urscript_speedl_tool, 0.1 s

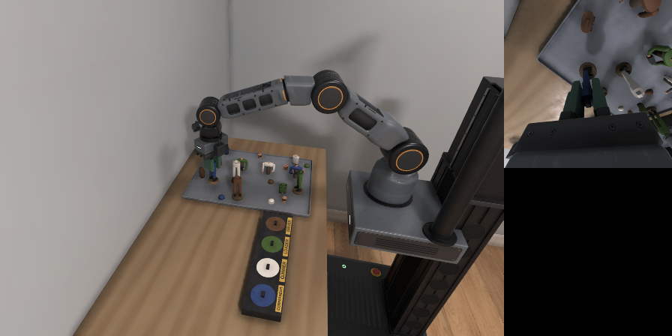R -112 581 828, 0 100 -1, 68 0 73, 16. Base. Camera 683, 2 58 81, 100 -3 0

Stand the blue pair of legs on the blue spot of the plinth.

speedl(in_tool([-0.211, -0.087, -0.087, 0.00, -0.01, 0.65]), a=5)
rq_move(255)
set_base([0.000, 0.000, 0.00])
